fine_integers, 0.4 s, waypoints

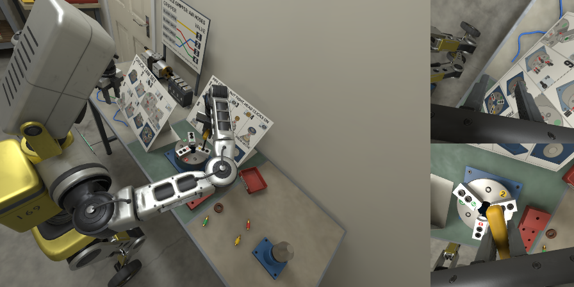R 511 -125 219, 0 0 -100, 45 -89 0, 17. L 309 270 212, 0 0 -100, 94 35 0, 43. Base. Camera 54 -445 820, 57 33 -75, 69 -69 21
51059,-12453,21897,30535,7326,-48,1747,30940,26988,21219,-17839,-25837,-45,4287,0,0,0

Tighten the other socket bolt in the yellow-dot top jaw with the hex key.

51018,-12458,21890,31390,-1106,-51,35,30935,26988,21225,-17841,-25837,-47,4287,10,4,0
